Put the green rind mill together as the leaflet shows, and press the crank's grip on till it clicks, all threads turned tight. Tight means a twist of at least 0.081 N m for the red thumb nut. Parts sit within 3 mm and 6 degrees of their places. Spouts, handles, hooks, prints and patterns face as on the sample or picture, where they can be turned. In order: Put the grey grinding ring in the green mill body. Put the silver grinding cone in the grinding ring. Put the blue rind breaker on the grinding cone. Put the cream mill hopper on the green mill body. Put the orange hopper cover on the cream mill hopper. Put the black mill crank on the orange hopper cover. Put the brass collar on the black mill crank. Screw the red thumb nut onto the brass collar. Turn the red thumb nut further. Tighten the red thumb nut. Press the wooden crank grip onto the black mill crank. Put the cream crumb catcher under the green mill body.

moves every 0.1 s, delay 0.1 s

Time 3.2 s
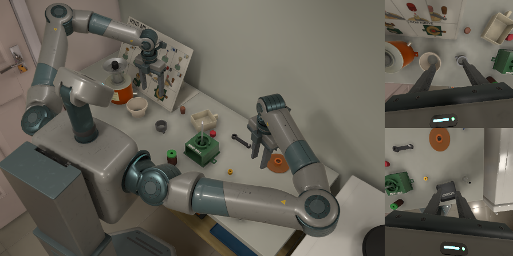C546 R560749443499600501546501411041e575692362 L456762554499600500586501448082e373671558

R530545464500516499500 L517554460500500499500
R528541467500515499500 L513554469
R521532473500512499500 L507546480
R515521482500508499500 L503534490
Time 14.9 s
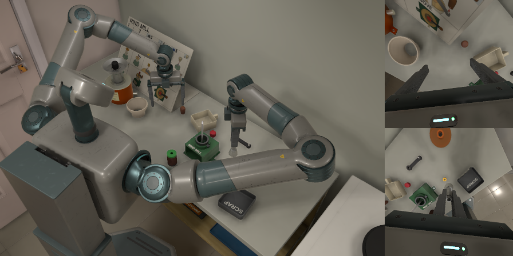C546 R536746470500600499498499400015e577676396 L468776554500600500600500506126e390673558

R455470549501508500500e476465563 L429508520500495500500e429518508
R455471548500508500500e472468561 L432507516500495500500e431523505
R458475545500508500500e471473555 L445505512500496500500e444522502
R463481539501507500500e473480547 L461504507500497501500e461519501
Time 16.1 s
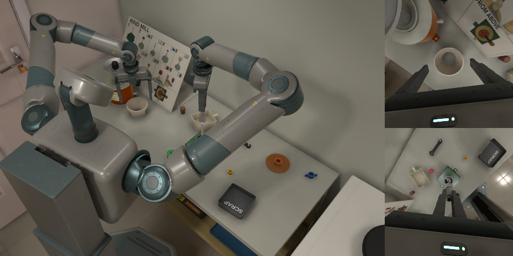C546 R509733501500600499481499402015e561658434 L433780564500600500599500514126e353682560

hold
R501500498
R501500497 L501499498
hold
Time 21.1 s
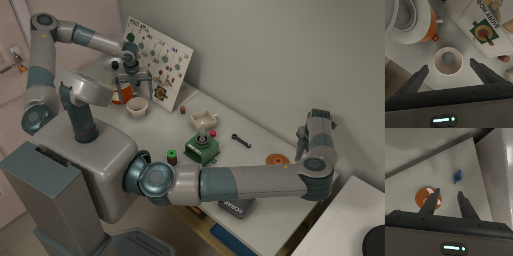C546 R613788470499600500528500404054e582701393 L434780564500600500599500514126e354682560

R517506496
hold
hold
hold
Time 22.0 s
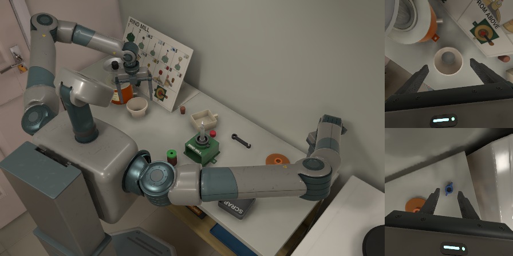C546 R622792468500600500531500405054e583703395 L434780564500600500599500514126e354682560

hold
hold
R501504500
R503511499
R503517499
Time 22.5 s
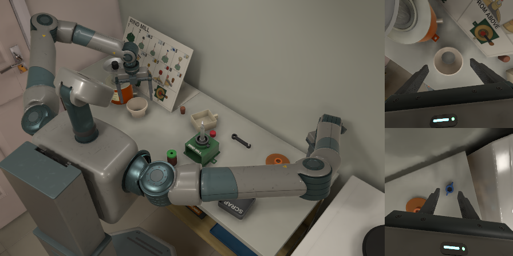C546 R622792468500600500531500405054e583703395 L434780564500600500599500514126e354682560

R501518499
R499514500
R499510500
hold
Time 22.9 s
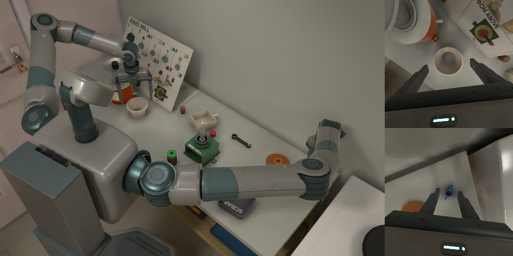C546 R623799468500600500531500405054e583706397 L434780564500600500599500514126e354682560

hold
hold
R499499499500500500470
hold
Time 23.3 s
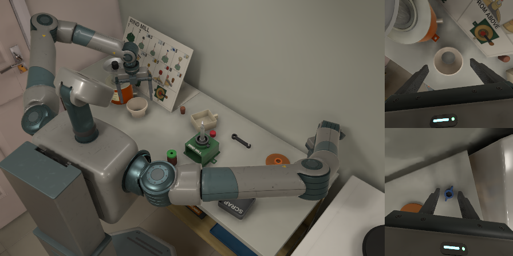C546 R623800468500600500531500405052e583706397 L434780564500600500599500514126e354682560

hold
hold
hold
R498499500500500500497
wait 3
R497488500
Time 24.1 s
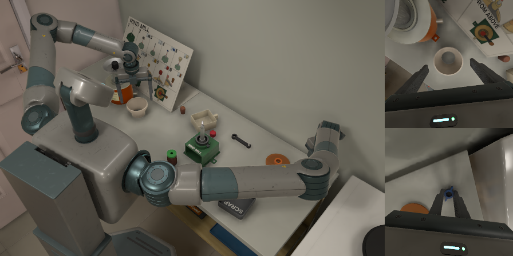C546 R623800468500600500531500405027e583706397 L434780564500600500599500514126e354682560

R492478501500501500500
R477466506500504500500
R461461510500507500500e498479493
R447460514500510500500
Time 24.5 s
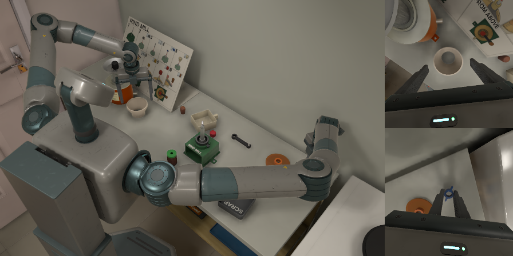C546 R618793470500600500529500404027e583704395 L434780564500600500599500514126e354682560

R439463516500512500497
R435466517500513501497
R434467518500512501497
R434467518500512501497e498483513
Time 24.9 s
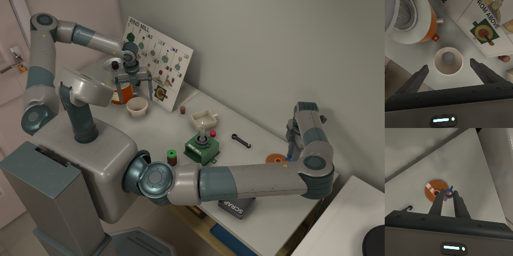C546 R597780476501600500514500401027e582697393 L434780564500600500599500514126e354682560

R434467517500512501497e497480516
R434467517500513501497e496478521
R434467518500513501497e495478525
R433467518500512501497e493476530 L499499500
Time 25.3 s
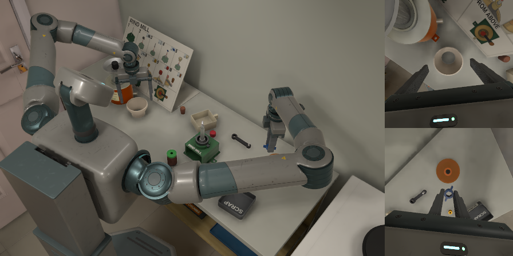C546 R574769482501600501499501400027e581690397 L434780564500600500599500514126e354682560

R434467518500512501497e491474533
R434467518500512501497e489472536
R434466518500512501497e487471538
R434467518500512501497e484470540
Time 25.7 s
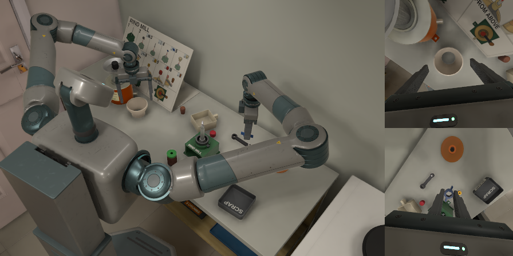C546 R551757489501600500484501401027e578681407 L434780564500600500599500514126e354682560

R434468517500512501497e481469541
R433470517500513501497e477469543
R434474517500513501497e474470544
R440483516500511501497e475476542
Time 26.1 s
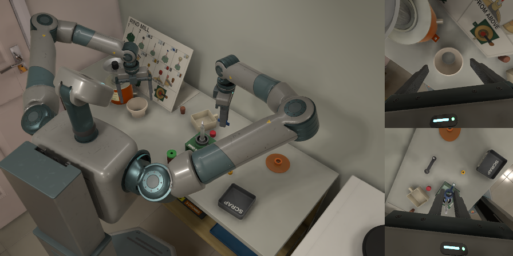C546 R527746496500600500469500405027e572669421 L433780564500600500599500514126e354682560

R449493514500509501497e477483538
R465506509500506501500
R480513505
R492512501
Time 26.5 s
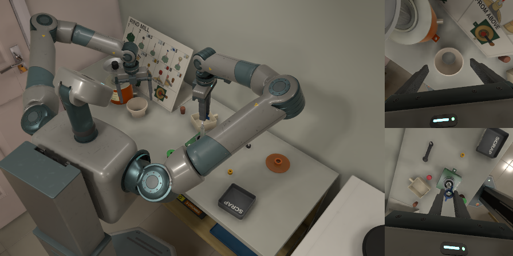C546 R510745501500600500459500409027e563662436 L433780564500600500599500514126e354682560

hold
R499501498
hold
hold
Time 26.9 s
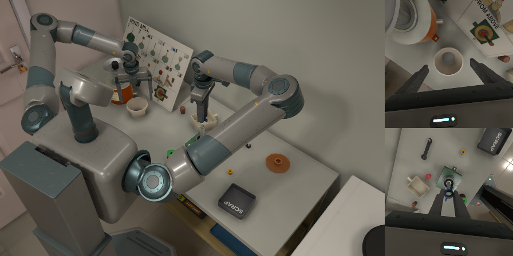C546 R509747501500600500459500409027e563663437 L433780564500600500599500514126e354682560

hold
hold
R501499499
R501500498
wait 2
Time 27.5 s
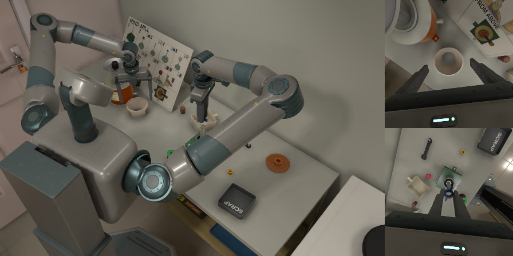C546 R510747501500600500459500409027e563663436 L433780564500600500599500514126e354682560

hold
R501504499500501500497
R501509499500501500497
R501515499500501500497
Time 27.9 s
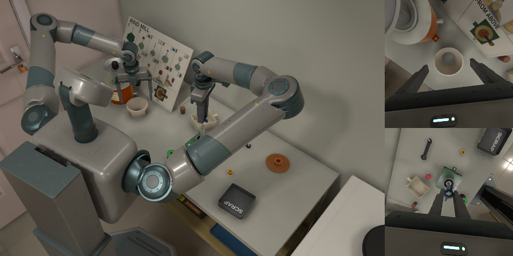C546 R510748501500600500458500409027e563663436 L433780564500600500599500514126e354682560

R500519499500500500497
R500523499500500500497
R500523499500500500497e502511508
R500518499501500500497
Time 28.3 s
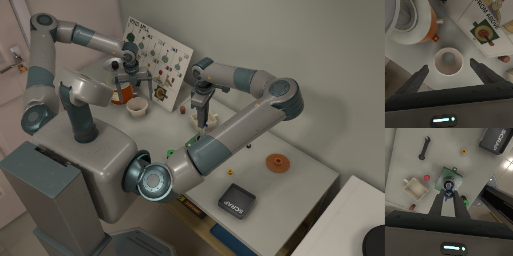C546 R510757501500600500458499409027e564668439 L433780564500600500599500514126e354682560

R500511499501500500497
R499505499501500500497
R499501499500500500497
R500500499500500500497
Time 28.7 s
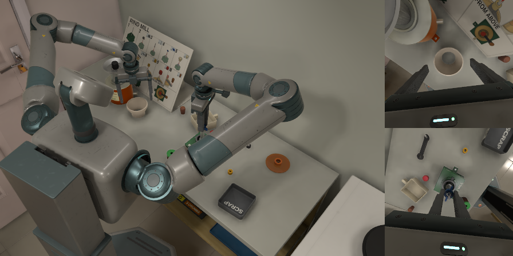C546 R510760501500600500458500409027e565669439 L433780564500600500599500514126e354682560

R500499499500500500497
R500499499500500500497
R500500499500500500497
R500504499500500500497
R500510499500500500497
R499516499500500500497
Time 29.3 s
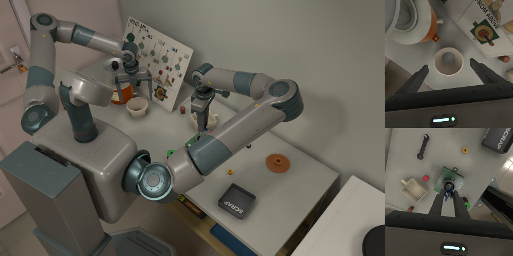C546 R510761501499600500458500409027e565669440 L433780564500600500599500514126e354682560

R499522498500500500497
R499528498500500500497
R499532498500500500497e501516511
R499527499500500500497
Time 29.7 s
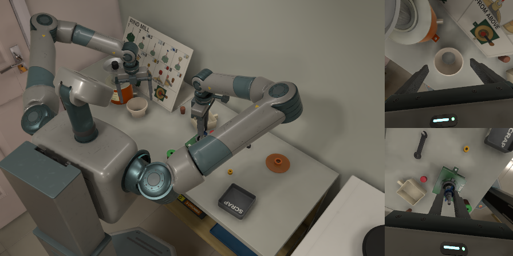C546 R510768501499600500458500409027e566674442 L433780564500600500599500514126e354682560

R499518499501500500497
R500508499501500500497
R500502498501500500512
R500500499500500500500
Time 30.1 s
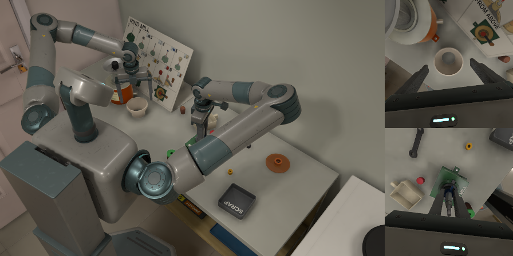C546 R510776501500600500458500409030e566677444 L433780564500600500599500514126e354682560

hold
hold
R499499499
hold
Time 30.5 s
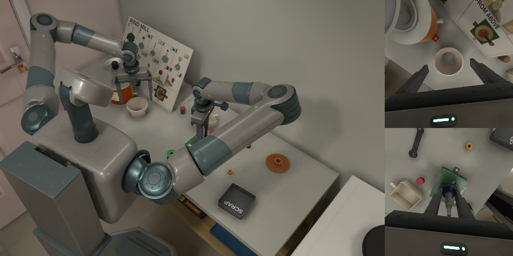C546 R510776501500600500458500409039e566677445 L433780564500600500599500514126e354682560

hold
hold
R500499499 L499506498
L499513498
L499519498
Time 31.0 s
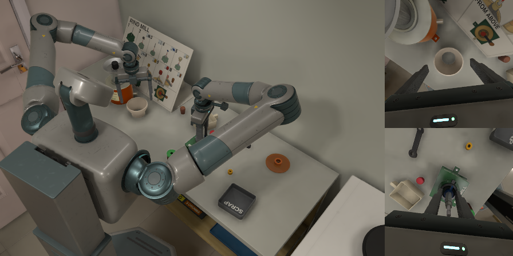C546 R510776501500600500458500409039e566677445 L433780564500600500599500514126e354682560

L499520499
L500517499
L499512499
L500506499
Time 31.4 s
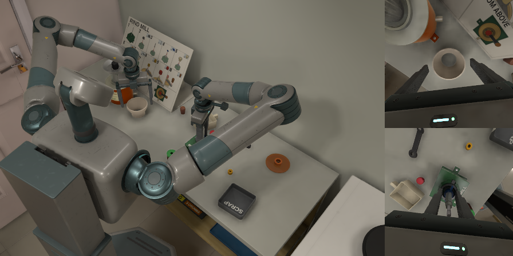C546 R510776501500600500458500409039e566677444 L433787564500600500599500514126e355686562

hold
hold
L500499499500500499472
hold
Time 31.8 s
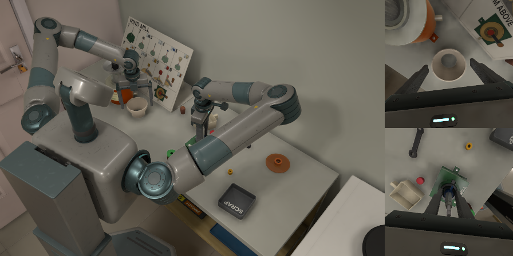C546 R510776501500600500458500409039e566677444 L433789564500600500599500514126e355687562

hold
hold
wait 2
R500488499 L501489497
R500475499 L505477494e505485497
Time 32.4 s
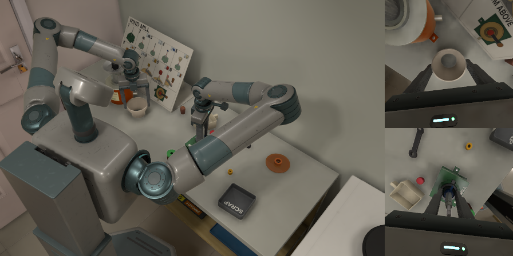C546 R510776501500600500458500409039e566677444 L433789564501600500599499514099e355687562

R500455499 L517464485e515479497
R500442498 L529458475e527474497
R502438498 L540457465e538474497
R507445497500500500520 L546458461e546473495
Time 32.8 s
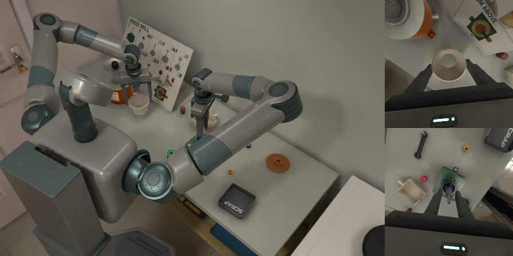C546 R510763501500600500458500409039e565670440 L438779560501600500599499514099e358681561

R517464495 L549460459e551472492
R529485493 L550461458
R544508490 L550461457
R555524488e522525470 L549461457
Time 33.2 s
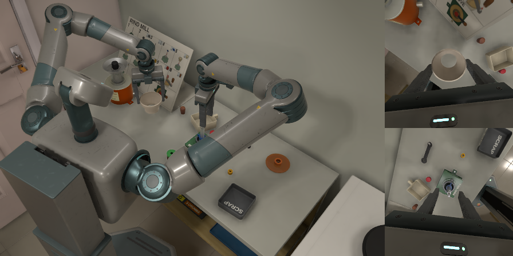C546 R515749499499600500458500409059e566665432 L455764546500600500599500514099e375670558

R561533486 L549461458
R564535486 L549461458e551476478
R564536486 L549461458
R564536487 L549461458
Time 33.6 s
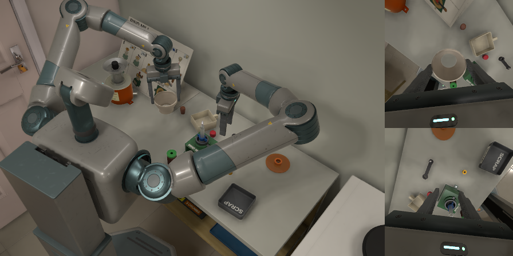C546 R536759495499600500458500409059e574675420 L473751531500600500599500514099e393661552

R564536487e513528474 L549462458
R564535487e510525477 L549464458
R563535487e508523480 L549470458
R563535487e507525484 L548479458
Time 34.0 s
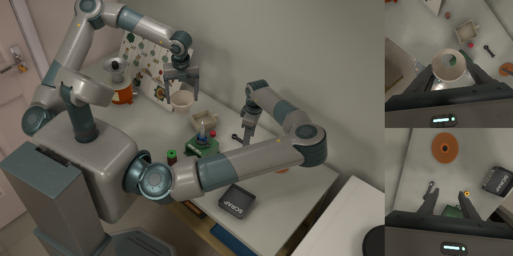C546 R560772490499600500458499409059e579685410 L491737516500600500599500514099e411654541

R561534488e505521489 L541494464
R557532489 L532510472
R545525491 L519532483
R531516494 L509548491e521522501
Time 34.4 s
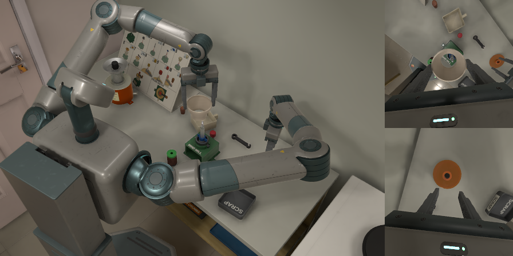C546 R582785486499600500458499409059e581693404 L507734503500600500599500514099e427653531

R516508497 L502554496e516524505
R506502499 L499549499
L498539499
L498528499
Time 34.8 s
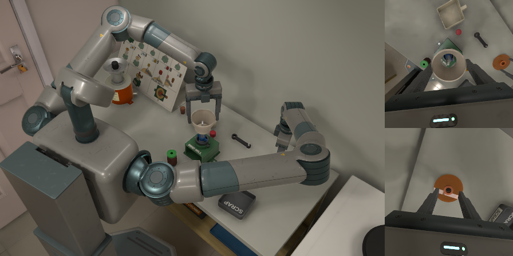C546 R591790484499600500458500409059e582696403 L510752500500600500599500514099e434661532

L498517500
hold
hold
hold
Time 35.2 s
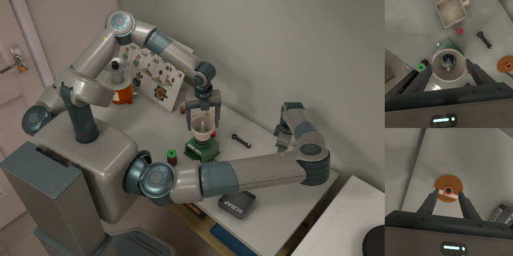C546 R591790484500600500458500409059e582696403 L510760500500600500599500514099e435665533

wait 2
R498498500
R497498501 L497498500
hold
R498498500
hold
